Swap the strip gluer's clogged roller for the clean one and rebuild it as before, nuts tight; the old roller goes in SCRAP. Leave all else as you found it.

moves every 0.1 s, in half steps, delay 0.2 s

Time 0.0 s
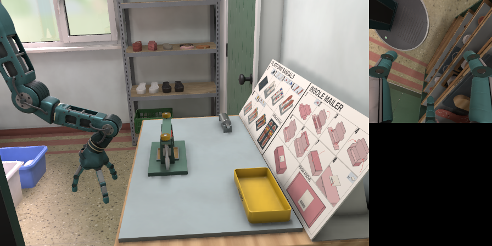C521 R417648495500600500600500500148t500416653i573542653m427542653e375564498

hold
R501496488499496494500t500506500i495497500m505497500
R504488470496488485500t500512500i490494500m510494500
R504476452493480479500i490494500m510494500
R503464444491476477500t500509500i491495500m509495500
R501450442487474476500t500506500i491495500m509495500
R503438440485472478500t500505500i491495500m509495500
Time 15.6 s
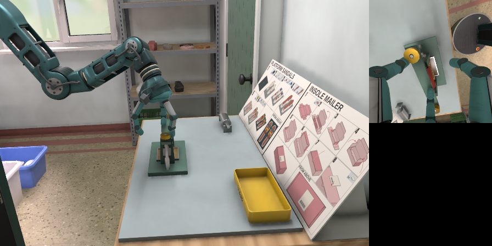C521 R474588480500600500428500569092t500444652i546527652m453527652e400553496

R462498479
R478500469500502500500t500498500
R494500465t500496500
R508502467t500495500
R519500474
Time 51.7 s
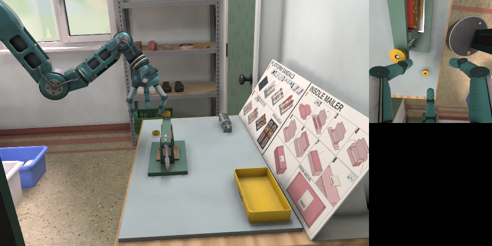C521 R462587520500600500408500540089t500449652i546527653m454527652e390558510

R525500475t500496500
R532500486t500495501
R534500498
R535500510t500497500
R532500516t500499500
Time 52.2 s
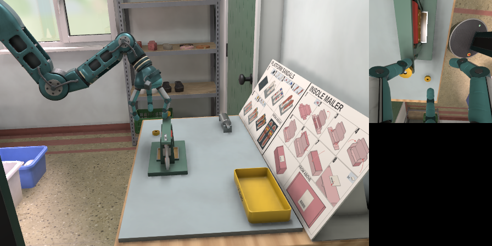C521 R467587513500600500409500541091t500446653i546527653m454527652e392557508

R521500513t500500499
R510500503t500501500
Rt500502500
hold
hold
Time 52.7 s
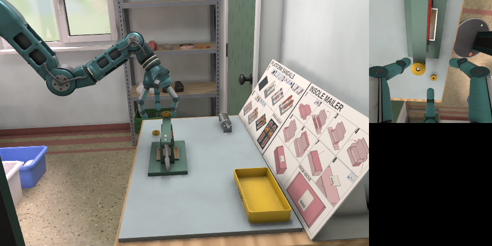C521 R473587516500600500409500540091t500445652i546527653m454527652e397554509

hold
hold
hold
hold
R500500502
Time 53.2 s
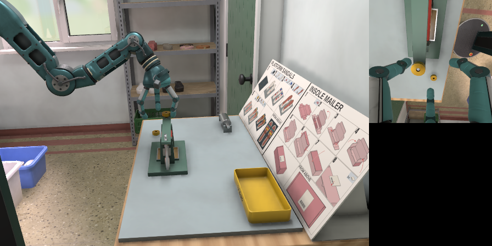C521 R473587516500600500409500540090t500446653i546527653m454527652e397554509

hold
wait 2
R506498497500498500500t500505500i495497500m505497500
R513498494500496500500t500511500i491495500m510494500
R515498492500496500500t500512500i490494500m510494500
R515500492500494500500t500512500i490494500m510494500
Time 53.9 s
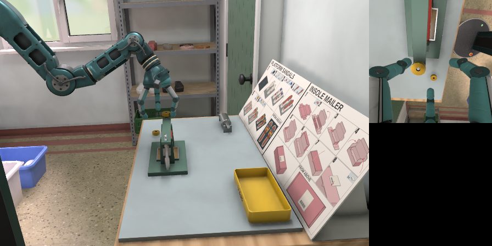C521 R473587516500600500408500540089t500447653i546526653m454526652e398554509

R517500494t500512500i489494500m510494500
R517498494500494500500t500513500i489494500m510494500
R515498494t500511500i490494500m510494500
R513500494500496498500t500511497i486492495m513492496
R509500495t500502500i498499500m501499500
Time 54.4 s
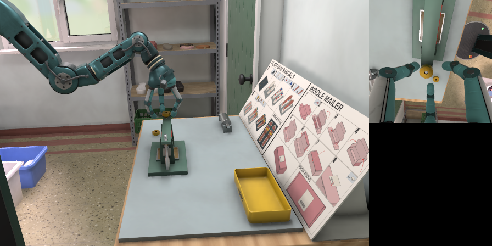C521 R478587514500600500407500536053t500466653i530518653m469518652e401552508

R504498499500498500500t500503499i496498499m503498499
Rt500515494i483490492m517490492
Rt500499501i501501501m500500501
hold
Rt500492503i508504503m493504503
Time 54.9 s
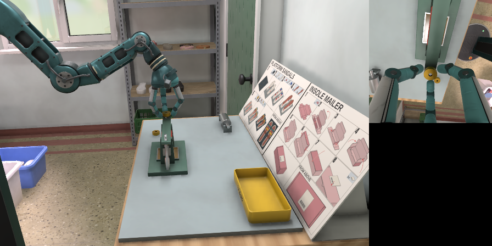C521 R480587513500600500406500534029t500477651i519511651m480512650e402552508

Rt500496501m496502502
Rt500505500i496498501m503498501
Ri495497500
Rm505497500
Rt500506499i494497499m506497499
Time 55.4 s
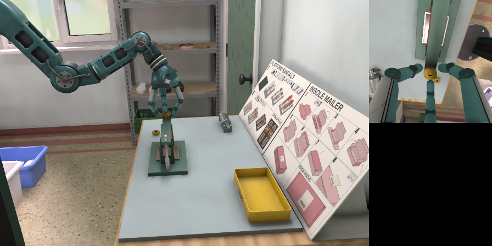C521 R479587513500600500406500534038t500473653i524514653m476514653e402552508

Rt500506500i495497500m506497500
Rt500501500i495497500m501499500
Rt500504498i494497497m506496497
Rt500509495i488493493m513493493
Rt500511495i487493492m514492492
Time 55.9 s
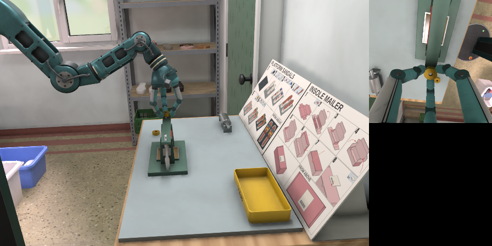C521 R479587513500600500406500534026t500479653i518510654m481511654e402552508

R500498500t500509496i489493494m512493494
R500492500
R500486500t500509496i488493494
R500482500m512493494
R500480500
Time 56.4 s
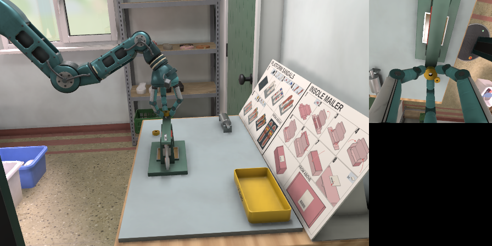C521 R479586513500600500406500534023t500480652i517510652m483510652e402552508

R500480500i487492493
Rt500510495m513492493
R500496500
Ri486492493
Rm514492493
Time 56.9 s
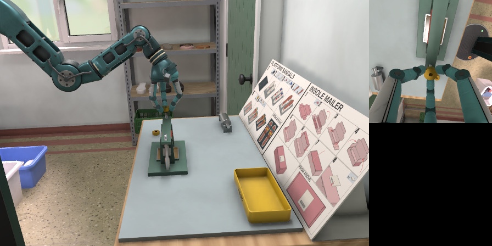C521 R479582513500600500406500534023t500480652i517510652m483510652e403551508

R502492502t500511495i485491492
R505478511m515491492
R510474530
R520492563
R521516589i484491491
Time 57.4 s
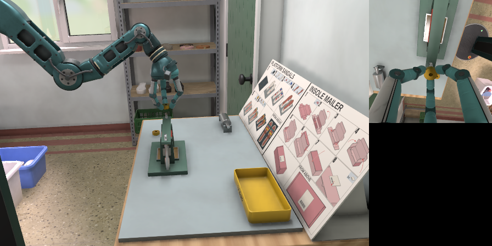C521 R480579515500600500406500534023t500480652i517510652m483510652e404550509

R513534604t500512495i484490491m516491491
R501546607
R487554601
R474558596
R461562588
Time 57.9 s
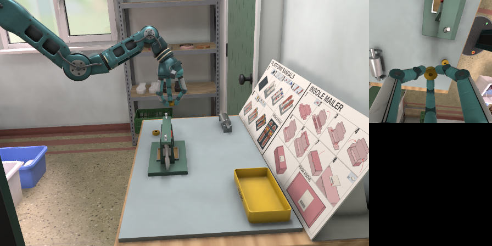C521 R483586539499600499406500534023t500480652i517510652m483510652e407545519

R452568579
R445572570
R444574560
R452572544
R467562526
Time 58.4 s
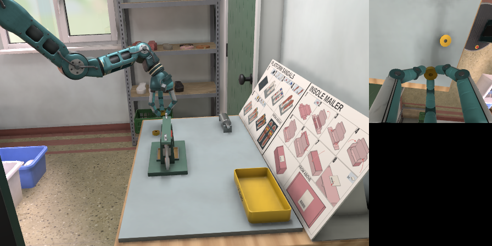C521 R472604560500600499406500534023t500480652i517510652m483510652e401546529

R482546512
R496528501
hold
hold
hold
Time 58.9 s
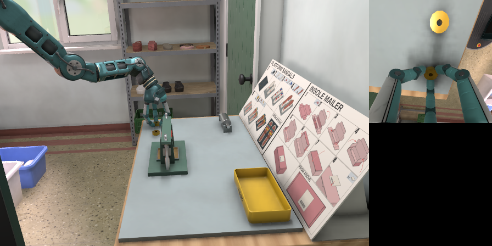C521 R466616565500600500406500534023t500480652i517510652m483510652e397548532

Rt500507497i490494495m510494496
R500502500t500501499i498499499m502499499
Rt500499500i501500500m499500500
Rt500499500i501501500m499501500
Rt500498500i502501500m498501500
R500498500t500498500i502501500m498501500
R500478498t500492500i507504500m493504500
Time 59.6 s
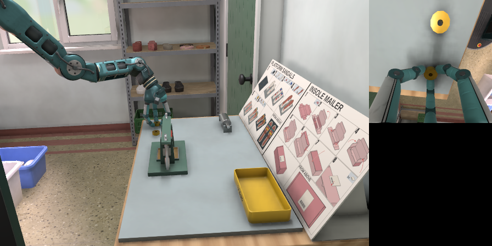C521 R466616565500600500406500534026t500478652i519511652m482511652e397547532

R501452494t500490500i510505500m490506500
R507430475500506500500t500492500i508504500m492505500
R512420449500512500500
R519422428500518500500
R522432416500522500500
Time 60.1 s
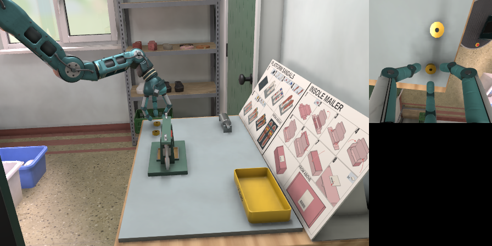C521 R467605561500600500407500536047t500468652i528516652m472516652e396549530

R525442410500524500500
R525448408500524502500
R526454404498526502500
R526456402498526500500
R524460400500526500500
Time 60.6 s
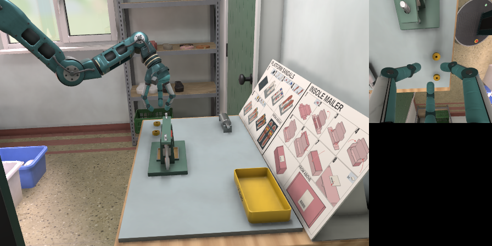C521 R473589539500600501416500554049t500468652i529516652m471516652e400550522

R527464399500526500500
R527468397498526500500
R527472397498526500500
R527480397500528500500
R527488399500526500500
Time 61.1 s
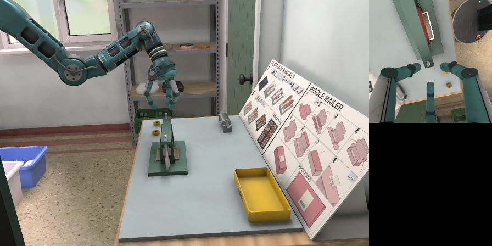C521 R479580513500600500431500573049t500468652i529516652m471516652e407547512

R523504414498522500500
R518518436498516500500
R508526467500510500500
R503524490
R500514502
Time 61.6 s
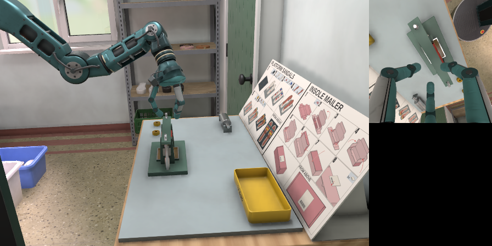C521 R485580491500600500447500585049t500468652i529516652m471516652e413543503

R500504502
hold
hold
Rt500509500i510506500m509495500
Rt500519501i513508500m511494502
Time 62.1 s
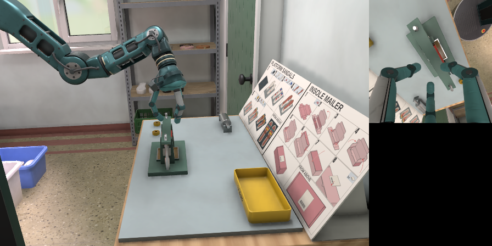C521 R485582490500600500448500585049t500468652i529516652m471516652e413544502

Rt500519501m511493502
Rt500514500m513492500
Rm511493498
hold
hold
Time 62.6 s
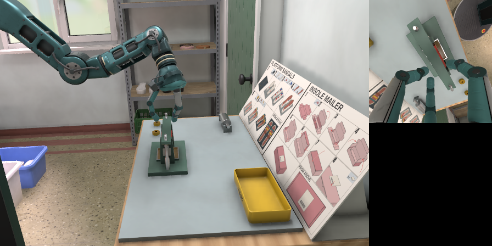C521 R485582490500600500447500585034t500488653i541524653m485509654e413544502

hold
hold
R500522500498500500500
R500542498
R498548498
R500538498
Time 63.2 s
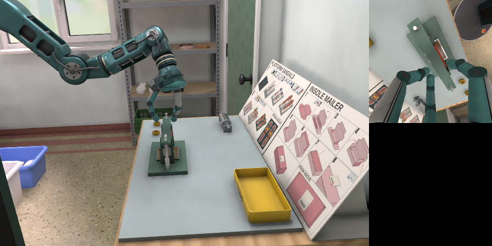C521 R485584490500600500447500585029t500489653i541524652m491505652e412544502

R500524500
hold
hold
hold
R498498500t500505500i496498500m504498500
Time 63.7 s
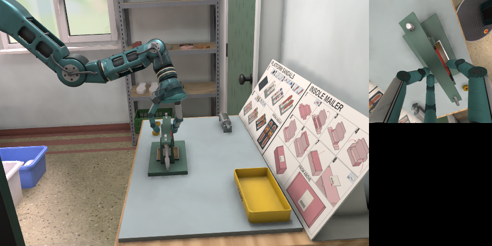C521 R485592490500600499447501585029t500489653i541524652m491505652e411545502

hold
R496500500t500505500i496497500m504498500
R496500500i496497500m504498500
Rt500503499i496497500m504498499
Ri496497500
Ri496497500
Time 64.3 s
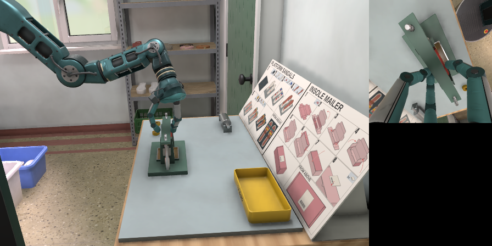C521 R485592490500600499448501585023t500493654i537522653m493504654e410546502

Ri495497500
Rt500508496i493496498m509495494
Rt500519489i479488492m523487483
Rt500528481i467481483m533481470
R500498500t500530478i464479480m536479466
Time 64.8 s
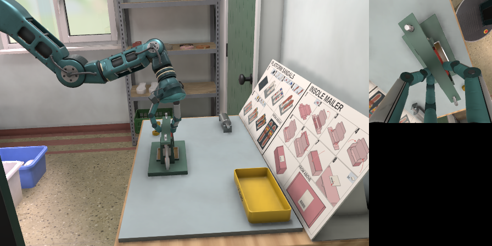C521 R485592490500600499447501585018t500493653i533519653m494504653e410546502

R500486500t500530478
R500472500
R500462500
R500460502
R503454506
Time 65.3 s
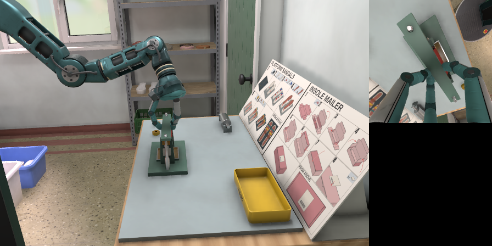C521 R485589490500600499447501585015t500495653i531518652m495503653e410546502

R506448517
R517444544
R525446574
R522458595
R515470605
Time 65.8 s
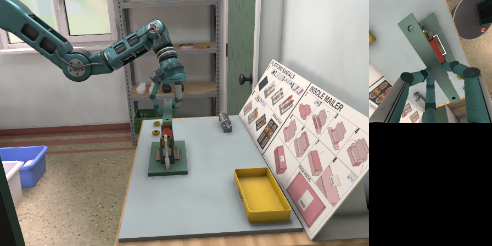C521 R487576496501600499447501585015t500495653i531518652m495503653e414542504

R503482607
R493492608
R479504602
R470514599
R460530594
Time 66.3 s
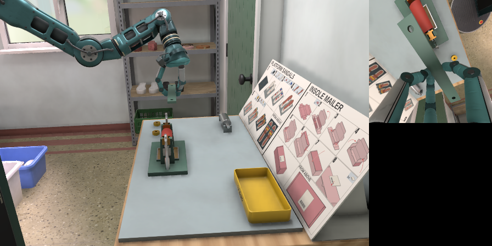C521 R489571524500600499447501585015t500495653i531518652m495503653e419534518

R453544585
R449560572
R450572558
R456584545502498502500
R466592532
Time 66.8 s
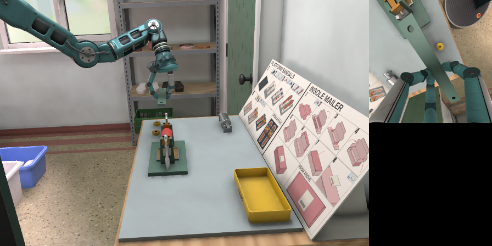C521 R478583546500600499448501585015t500495653i531518652m495503653e412537529

R475598521
R484594512
R491576507
R496554501
R500532500
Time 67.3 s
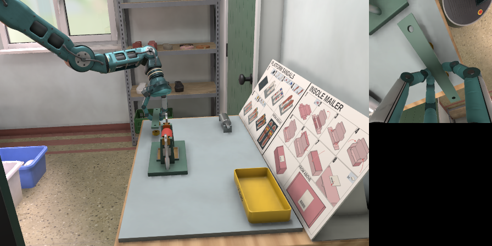C521 R470608552499600499447500585015t500495653i531518652m495503653e406541532

R500520500
R500508500
hold
hold
hold
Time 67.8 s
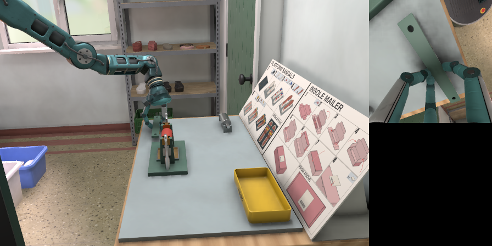C521 R470614553500600500447500585015t500495653i531518651m495503653e408538533

R500504500t500516491i481489493m520488486
Rt500499500i499500500m501500500
Ri501500500m499500500
Rt500499500i501500500m499501500
Rt500499499i501500500m499501499
R500498500t500498499i501501500m498501499
R500478498t500488499i507504500m490506499
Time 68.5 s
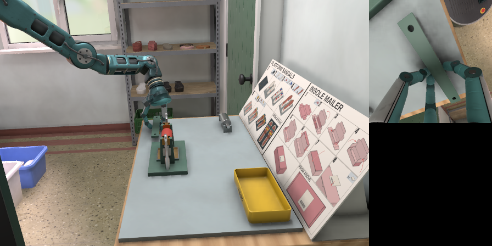C521 R470615553499600500447500585020t500492653i533519652m493504654e408538534

R500454496t500480500i514508500m483510500
R506428485500498498500t500476500i516509500m480512500
R514414469502494500500t500478500i516509500m480512500
R523416448504490500500t500482500i514508500m483510500
R529426431504486500500i508505500
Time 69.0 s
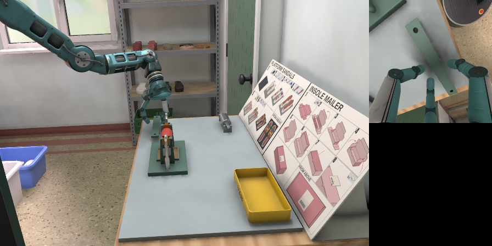C521 R471606552500600500446500584052t500474653i545526652m479512653e406541531

R530438417504484500500i503502500
R531446409504484500500i499499500
R528456405506482501500i497498500
R524462402506482499500i496498500
R520468400506482499500i496497500
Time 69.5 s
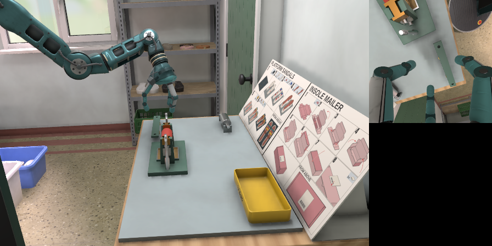C521 R478588534500600504437497577085t500456653i557533652m462522653e407545521

R517472397506482499500i496497500
R511478395506482499500i496497500
R507482392506482499500i496497500
R503488392504480499500i496497500
R499492393504480497500i496497500
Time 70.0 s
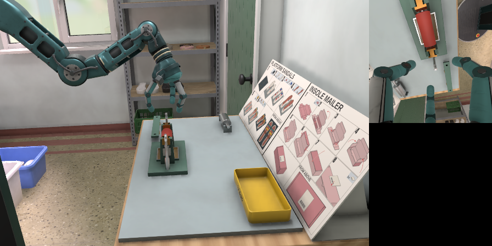C521 R483579508499600510425493565081t500456653i551529652m462522653e409546506

R493500392506482497500i496497500
R491506396506482497500i495497500
R490520416504486499500i495497500
R491530440504490499500i496497500
R494530469i496498500
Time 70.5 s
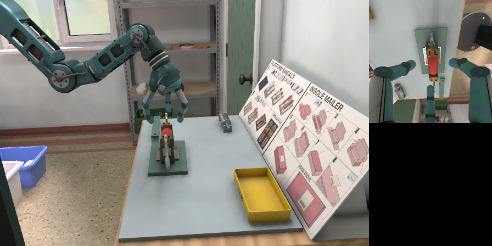C521 R482578479499599515414492551077t500456653i545526652m462522653e408547490

R497524490i496498500
R500514502
hold
hold
hold
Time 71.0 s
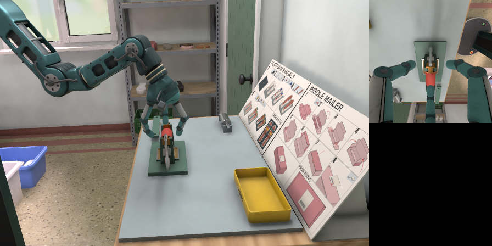C521 R481584471499598517412491547072t500456653i539523652m462522653e406548486

Rt500511500i492495500
R500500500t500520503i489493504
Rt500519503i489494504
Rt500521500i488493503
Rt500518497i484491499
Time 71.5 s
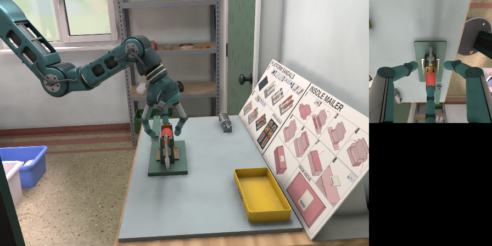C521 R481584471499599517412491547062t500465654i533519653m462522653e406548486

Ri482490497
Ri486492497
hold
Ri496498498
hold
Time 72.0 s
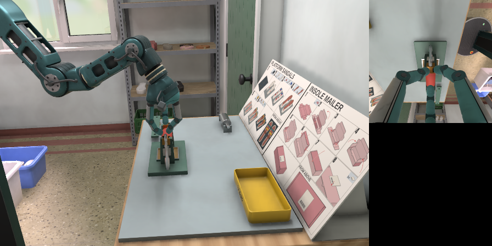C521 R481584471499599517412491547030t500489652i513507654m462522653e406548486

hold
R500522500500498500500
R500542500
R498548500
R500538500
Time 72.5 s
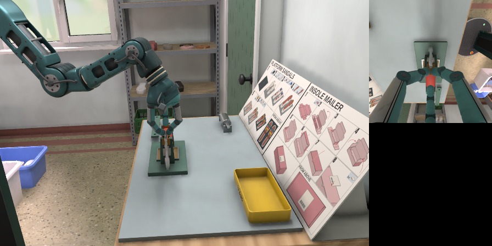C521 R481587471499599517412491546026t500490652i509505652m462522653e405548486

R500524500
hold
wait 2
R500500502t500505500i496498500m505497500
R500500504
R500500504
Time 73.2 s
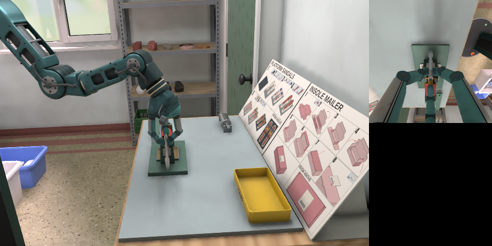C521 R481594471499599517412491546026t500490652i509505652m462522653e403550486

R500500504t500503500i496498500m505497500
Rm505497499
Rt500503499m505497500
Rm505497500
Rt500505497i494497496m503498499
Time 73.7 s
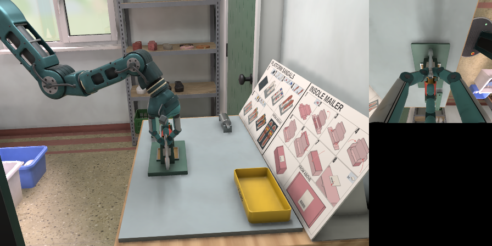C521 R481594472499599517412491546019t500493654i507504654m468519653e403550487

Rt500510495i487493492m510494497
Rt500515492i481489487m516491494
Rt500517491i479488486m518490493
R500498500
Rt500516491
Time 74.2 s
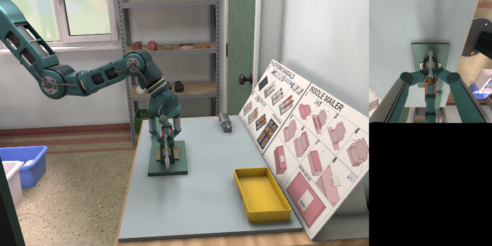C521 R481594472499598517412491546015t500494653i506503653m471517652e403550487

R500498500
hold
R500494500
R500476500
R502456498
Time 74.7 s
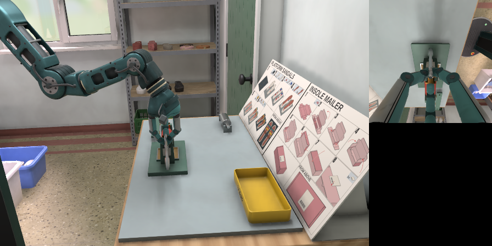C521 R481594472499599517412491546014t500494653i506503653m471516651e403550487

R507444495
R514444488500502500500
R532466468500508500500
R547498449500514500500
R546534437500516500500
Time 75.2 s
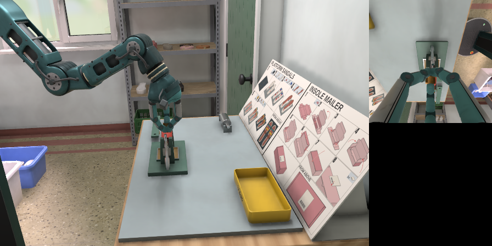C521 R483582470500599517412492547014t500494653i506503653m471516651e407547485

R537558432500518500500
R518574434500518500500
R501582440498518498500
R484588450498516498500
R477586461498514498500
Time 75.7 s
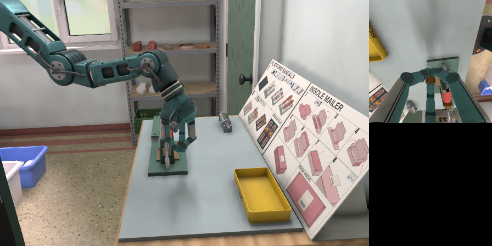C521 R492594454501598517420490560014t500494653i506503653m472516651e415538478

R479572473500510498500
R486554486500506498500
R493534493
R496524498
R500512500
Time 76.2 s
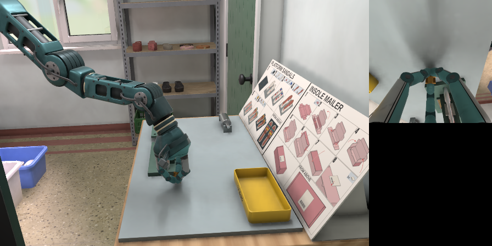C521 R488613446504598517426491567014t500494653i506503653m472516651e414537474

hold
hold
Ri480489486
Rt500504495i492495492m511494496
Rt500482500i513508499m501500500
Rt500471500i528516500m494504501
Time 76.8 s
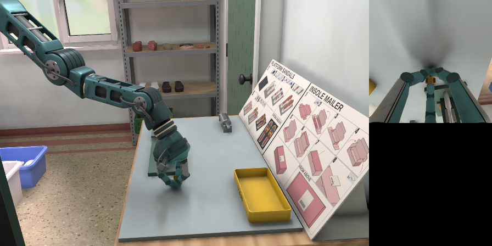C521 R487615446504598517426492567014t500494653i506503653m471516651e414537473

Rt500466501i531518500m492504501
R500496500i524514500
R500476500t500490499i510506499
R500452500m499501500
R499424508498504500500
